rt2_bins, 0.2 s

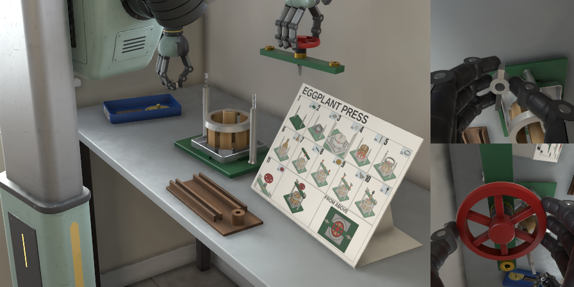R 587 -152 359, 0 0 -100, -100 7 0, 93, tips 0 -57 145, 23 48 146, 0 54 146, -23 50 147. L 484 232 177, 1 -1 -100, 92 -39 1, 16, tips 0 15 144, 23 -11 145, 0 -18 147, -23 -11 145. Base. Camera -758 -1177 780, 65 65 -39, 71 -71 0

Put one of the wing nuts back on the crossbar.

0 121 160 127 128 127 125 96 128 128 128 128 128 128 128 128 128 128 128 128 151 132 154 127 128 154 253 128 128 128 128 128 128 128 128 128 128 128 128 128 128 128
